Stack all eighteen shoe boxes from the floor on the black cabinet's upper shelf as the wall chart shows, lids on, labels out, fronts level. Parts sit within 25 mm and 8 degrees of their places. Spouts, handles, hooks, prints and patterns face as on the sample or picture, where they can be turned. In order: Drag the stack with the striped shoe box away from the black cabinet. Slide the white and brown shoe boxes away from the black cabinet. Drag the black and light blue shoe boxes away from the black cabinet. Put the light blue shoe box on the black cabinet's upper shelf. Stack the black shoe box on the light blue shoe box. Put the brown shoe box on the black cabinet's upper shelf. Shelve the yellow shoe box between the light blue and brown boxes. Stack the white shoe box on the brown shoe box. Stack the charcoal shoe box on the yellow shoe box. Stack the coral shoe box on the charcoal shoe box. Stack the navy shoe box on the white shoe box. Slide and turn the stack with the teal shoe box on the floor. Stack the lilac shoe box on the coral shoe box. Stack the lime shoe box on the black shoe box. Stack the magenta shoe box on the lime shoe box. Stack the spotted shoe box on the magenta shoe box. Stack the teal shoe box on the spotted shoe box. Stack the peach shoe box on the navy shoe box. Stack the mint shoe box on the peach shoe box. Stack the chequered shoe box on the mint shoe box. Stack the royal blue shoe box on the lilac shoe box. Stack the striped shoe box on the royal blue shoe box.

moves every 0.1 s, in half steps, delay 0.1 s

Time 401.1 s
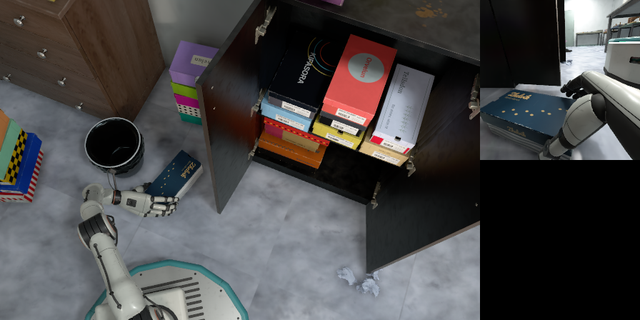C567 R411942393554572544580474446136t522483674i530651676m506651677r482652672l461646647e383828322

R500510500t500499500
R502510500
R500508500
R500510500
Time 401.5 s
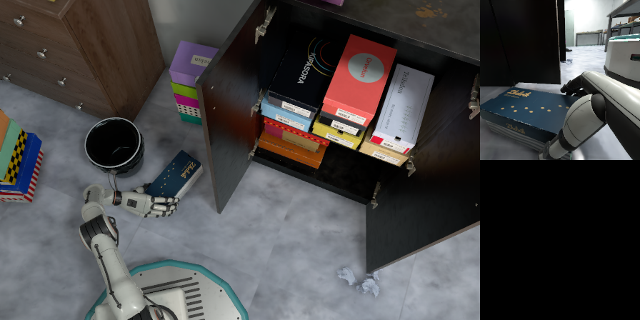C567 R411944393554572544580474446136t522482674i530651676m506651677r482652672l461646647e383831322

R500510500
R500510500
R500508500
R500506498
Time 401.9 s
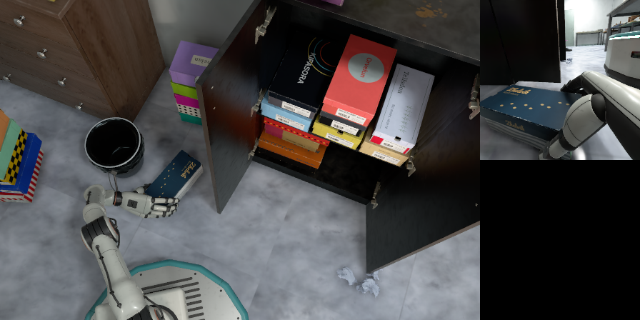C567 R411947393554572544580474446136t522482674i530651676m506651677r482652672l461646647e384834322

R500498500t499501501
R502496500
Ri500499500
hold
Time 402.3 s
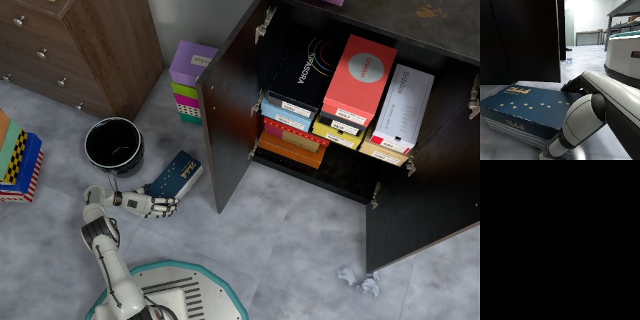C567 R411947393553572544580474446136t521481674i530652676m506651677r482652672l461646647e384834322

Rt499502500i500500499
Ri500502499
Rt500502501i500497501m500496501r500497501l500496502
Rt500499500m500494501r500495501l500495503
Rl500495503
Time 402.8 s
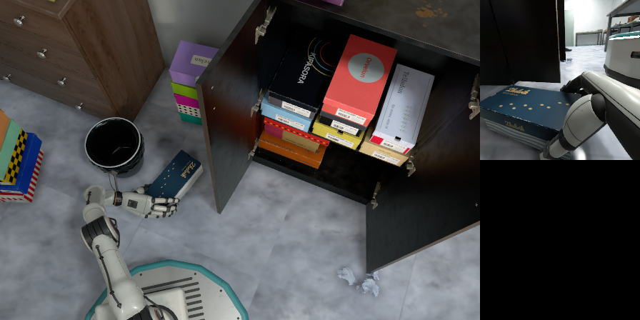C567 R411946393554572544580474445136t521483674i530650676m506650678r482651672l461644648e384834322

Rm500495500r500494500l499495502
Rm500496500r500495500l500496502
Rm500496500r500495500l500495502
Rm500495500r500494500l500494502
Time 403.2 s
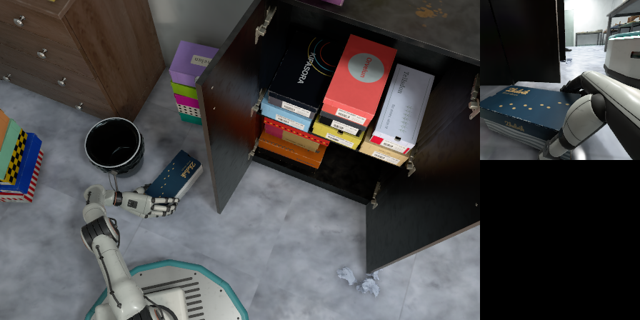C567 R411946393554572544580474445136t522481674i531649677m506643678r482644672l461633653e384834322

Rr500494500l500497501
Rm500495500r500494500l500497501
Rm500495500r500494500l500493501
Rm500495500r500494500l500492501
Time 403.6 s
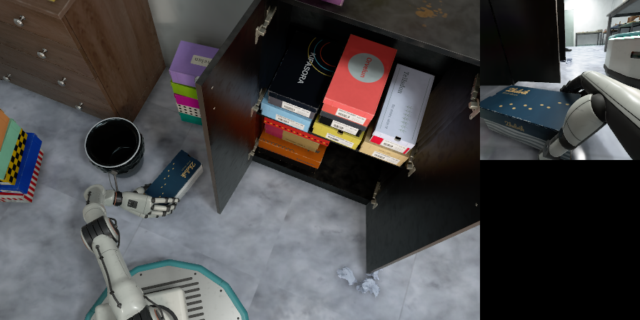C567 R411946393554572544580474445136t522481674i531649677m506638678r482636672l461629654e384834322

Rm500495500r500494500l500499500
Rt500503501i499498501m500501500r500504500l500513496
Rt500518505i499490503m500497500
Rt500534507i498483505m500492500
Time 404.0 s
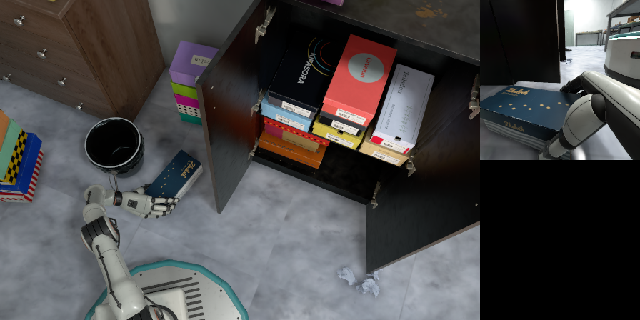C567 R411946393554572544580474445136t522481674i531648677m506634678r482631672l461629654e384834322

Rt500543505i498476505m500486499r500499500
Rt499535503i498474505m501483499r500496501
Rr500497501
Rr500501500
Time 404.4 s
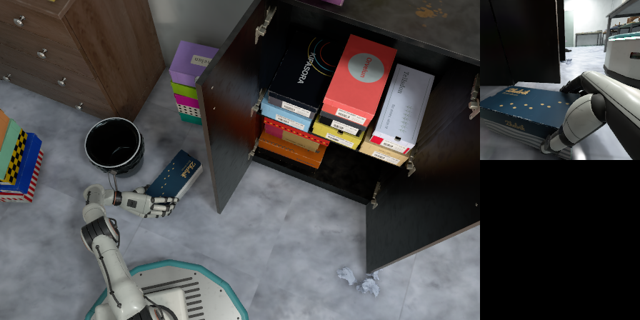C567 R411946393554572544579473445124t523495678i531647677m505635679r482634673l461637651e384835321

hold
Rr500501500
Rr500498500
R500500502
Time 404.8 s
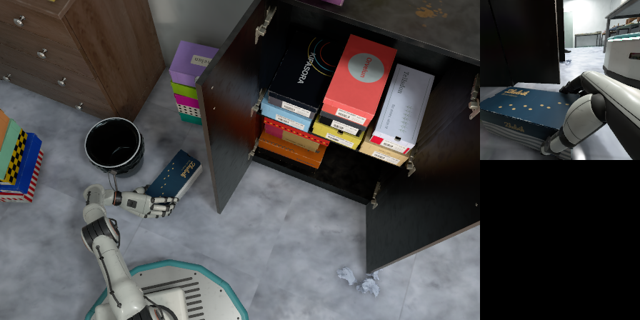C567 R411946393555571544579473445124t522493677i532645678m505633679r482634673l461637651e384835321

R500494502
R500484502r500503500
R498478502
R498480500
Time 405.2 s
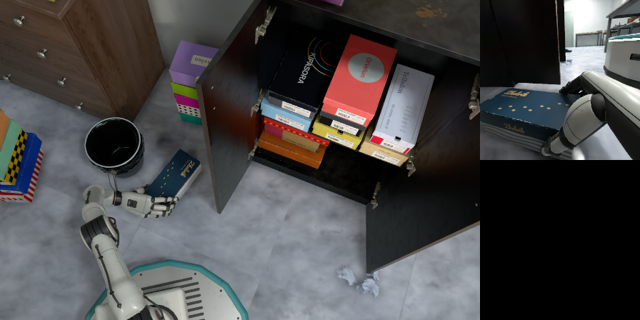C567 R411944393554571544580474445124t520492677i531643679m505632679r482634673l461637651e384832322

R500486500t503535504i497480504m501487499r500495500
hold
R500496500r500498500
Rt504535504r500504500
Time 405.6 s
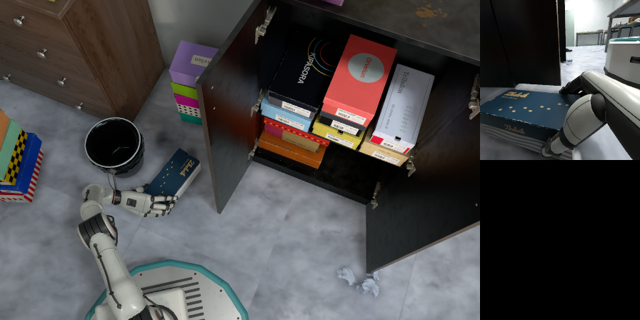C567 R411942393553572544580474446124t520491677i531642679m505632679r482631673l461637651e383828322

hold
R500496500
R500492500r500497500
R500486500r500495500
R500474500r500498500
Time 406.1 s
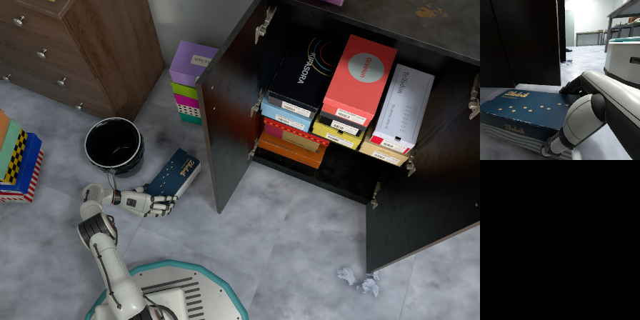C567 R411941393553572544580474446124t520491677i531642679m505632679r482634673l461637651e383828323

R500462500m502487499r500504500
R498446500
R498432500
R496414499t504535504i497480504r500495500
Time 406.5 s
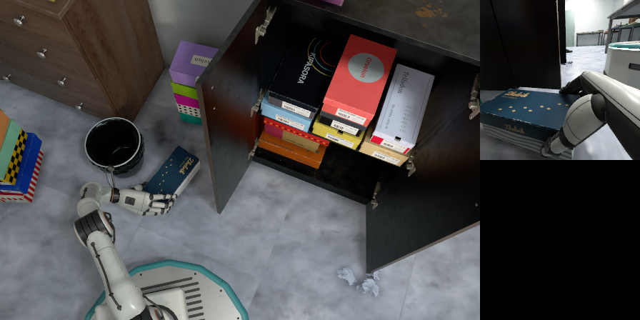C567 R411934393553572545580474446124t520491677i531642679m505632679r482635673l461637651e383819323

R495402497
R493394495500500500500r500497500
R492390493r500505500
R490388490502498498500
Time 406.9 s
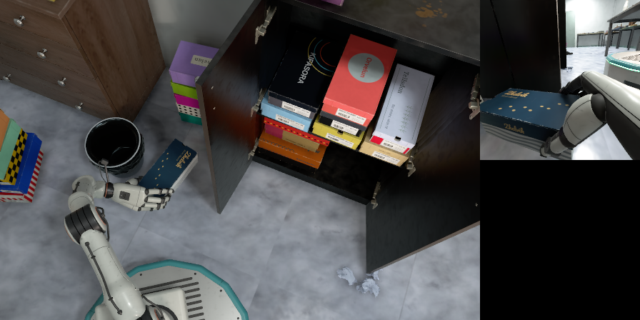C567 R409914392552573545581475447124t521491677i530642679m505632679r482631673l461637651e383799322

R489390486
R486388485502498498500t503534504r500495500
R486390483500498498500
R483390477500498498500
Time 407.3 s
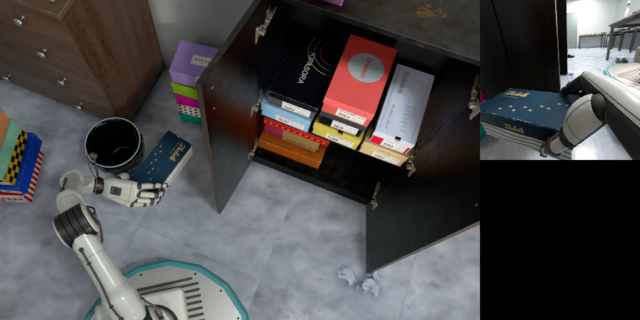C567 R407890390551572546582475449124t521491677i530642679m505632679r482635673l461637651e384779315

R482394471502496498500r500504500
R481396467502496498500
R478396466502494498500
R477398460502494498500t502534504r500497500
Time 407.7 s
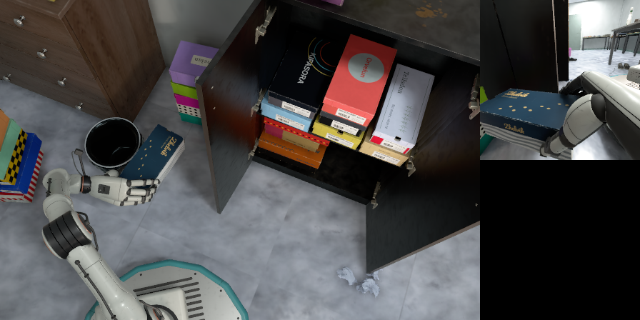C567 R402867384549572548584475452124t521491677i530642679m505632679r482634673l461637651e387762304

R476402454502494498500
R476402448502492500500
R475406442502490500500r500504500
R476412436500488498500
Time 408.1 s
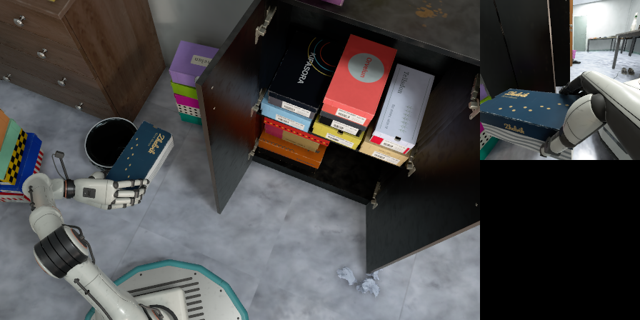C567 R397845374546572552587475458124t521491677i530642679m505632679r482632673l461637651e392747290

R479418429500488498500
R481422422502486500500r500495500
R482428416502484500500
R488436408500484498500
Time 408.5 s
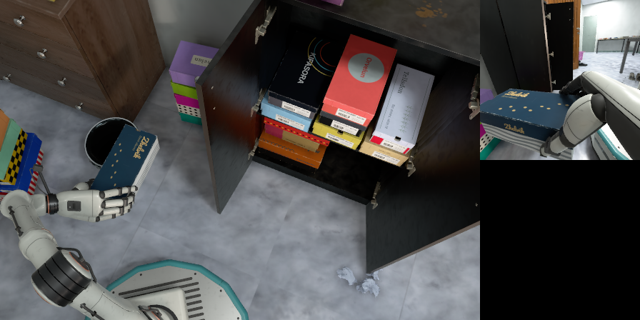C567 R392827359540572556591475468124t521491677i530642679m505632679r482635673l461637651e400735273

R494442405500482498500r500504500
R503452401500480500500
R513460397500478500500
R521472406500478498500t502533504i497481504r500496500
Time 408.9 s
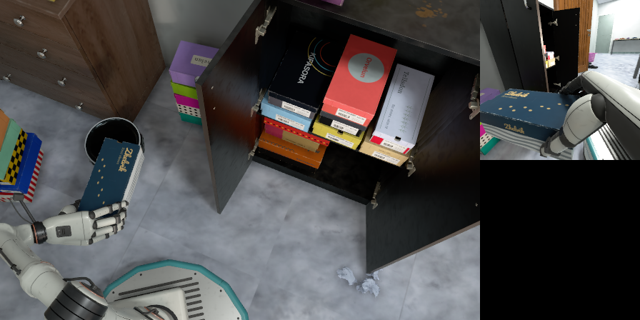C567 R390814339531572562595475482124t521491677i530642679m505632679r482634673l461637651e415728256

R524482419500480500500
R523492438500486500500
R520496459500490500500m502486499r500504500
R512498479
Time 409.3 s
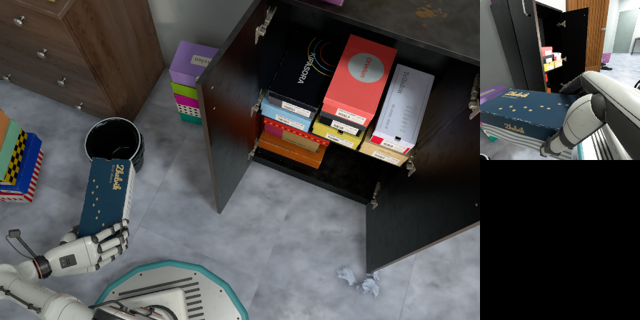C567 R394810321521572566597475497124t521492677i530641679m505633679r482631673l461637651e435727246

hold
Rr500496500
hold
R500500500 B499500499
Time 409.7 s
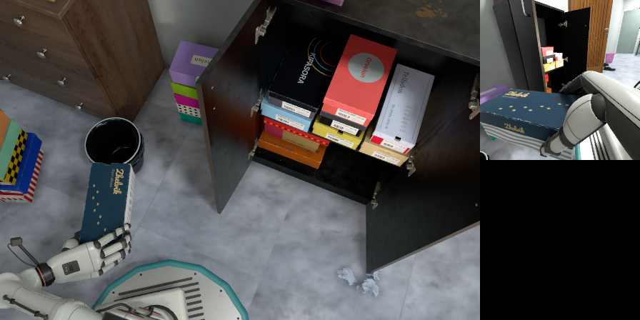C567 R395810319519572567597475499124t521492677i530641679m505633679r482634673l461637651e438727245

Rr500504500 B493502491
B482505476
B469508459
Ri498482503r500496500 B459511446
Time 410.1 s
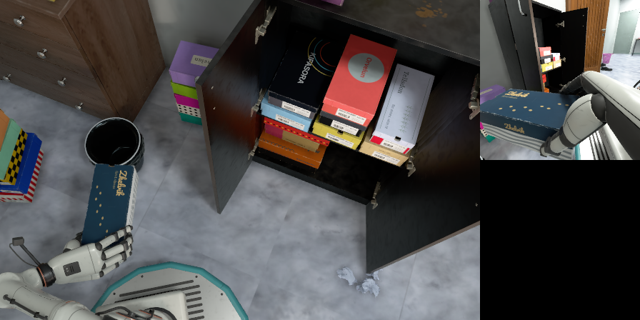C567 R398810317522572566597474496124t521492677i530641679m505633679r482635673l461637651e438727242

B454513438
B451514434
Rt501531503m502484499r500504500 B453513437
B459511444
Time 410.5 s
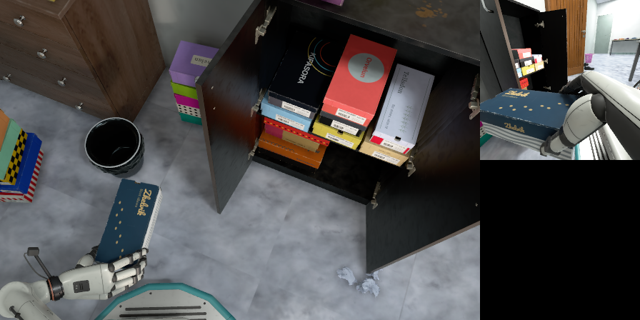C567 R412810301533572561594475479123t521493677i530642679m505634679r482632673l461637651e438727221

Rr500502500 B468509456
Rr500496500 B480506472
B493501487
B504495489
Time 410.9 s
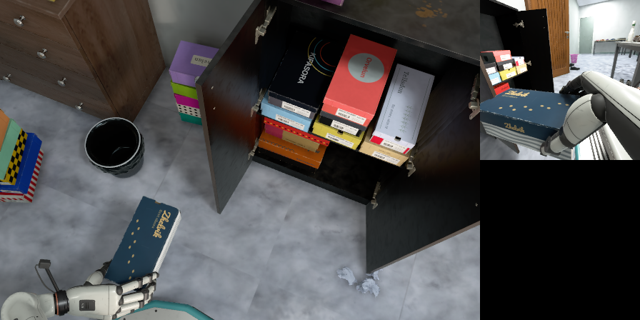C567 R420810288541572556591475466123t521493677i530642679m505634679r482634673l461637651e435727205

Rr500504500 B512486478
B519477462
Rr500502500 B525469449
Rr500496500 B529463439
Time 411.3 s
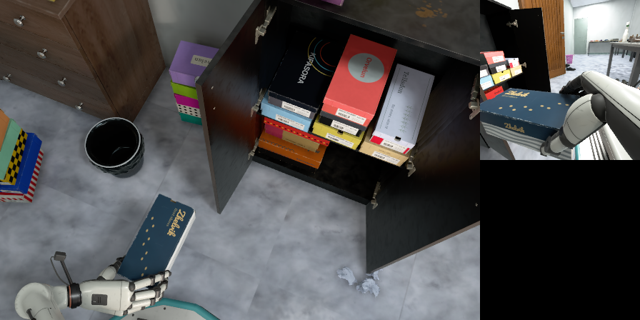C567 R432810292545572553588474460123t521493677i530641679m505634679r482635673l461637651e442727208

B532459433
B533457428
Rt500531503r500504500 B532458429
B530460433
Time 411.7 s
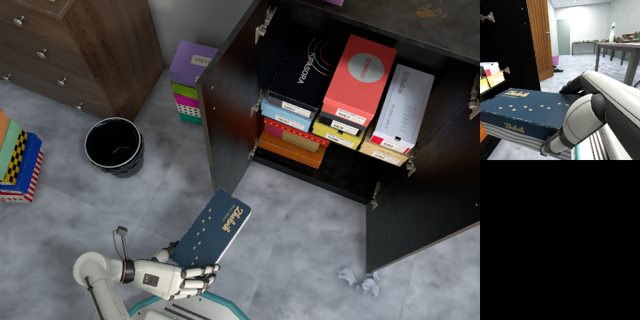C567 R470810300554572543578474443123t521493677i530641679m505634679r482632673l461637651e463727215

Rt501530503r500501500 B527466443
Rr500496500 B522473453
B516481465
B509490481
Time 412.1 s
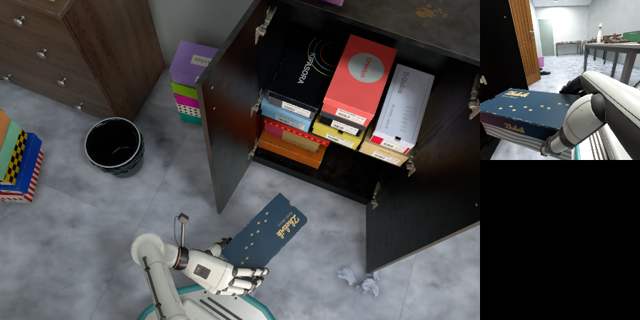C567 R505810300561572533567475430123t521493677i530641679m505634679r482634673l461637651e483727218

Rr500504499
hold
hold
Rr500498500
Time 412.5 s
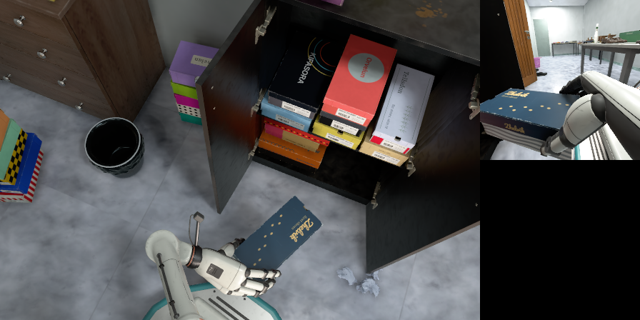C567 R511810299562572531565475428123t521493677i530641679m505634679r482635672l461637651e487727218

hold
hold
R513492510500498500500r500502500
R527486525500496500500
R544478540500492500500
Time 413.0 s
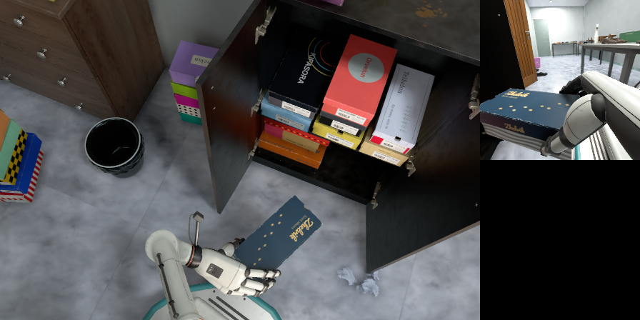C567 R512809300562572531565474429123t521493677i530641679m505634679r482634672l461637651e486727218

R558472548503490499500m502485500r500498500
R571464553503488499500
R580460557501486498500
R584456554501484498500r500502500
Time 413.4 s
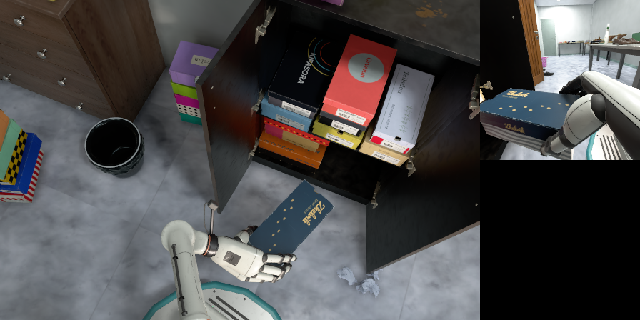C567 R524804310559573535570475433123t521493677i530641679m505634679r482634672l461637651e486727216

R586456551501486498500
R589454546502486497500
R591456539502486497500r500498500
R592454533504484498500
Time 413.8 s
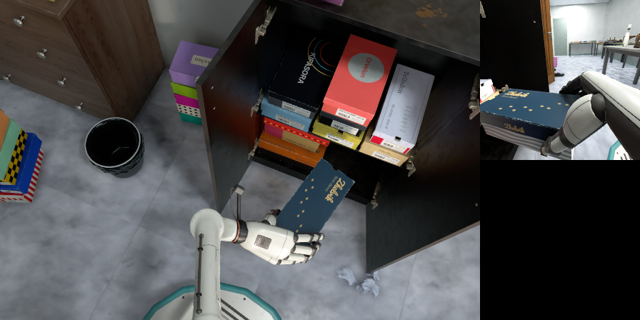C567 R543795322555573541577475442123t521493677i530641679m505634679r482635672l461637651e483727214

R592454529504484498500
R596452522502484497500t502529503r500502500
R598450516502486497500
R598448507502486497500
